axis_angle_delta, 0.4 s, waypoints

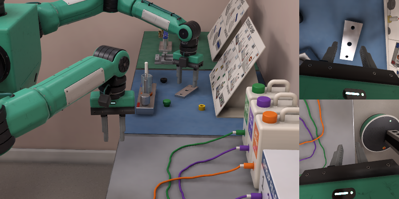R 449 -317 156, 0 1 -100, -100 -9 0, 31. L 663 360 44, -1 1 -100, 87 -50 -1, 57. Base. Camera 589 -1461 760, -4 92 -40, 100 4 0

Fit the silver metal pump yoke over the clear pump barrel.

right position: 0.0 0.0 0.0
left position: 0.0 -0.2 -3.1; rotation: -0.72 -0.69 0.06 0.5
